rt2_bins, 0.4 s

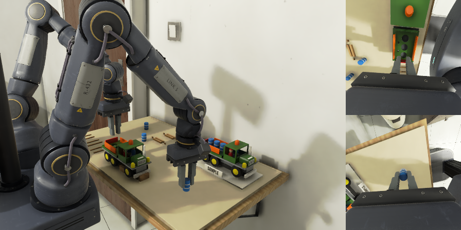R 342 -359 88, 0 0 -100, -98 21 0, 20. L 329 10 132, 1 0 -100, -100 1 -1, 14. Base. Camera -162 -840 531, 64 69 -33, 74 -67 2

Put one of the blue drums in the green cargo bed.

0 124 216 175 128 128 143 255 202 175 128 128 128 128 172 128 128 128
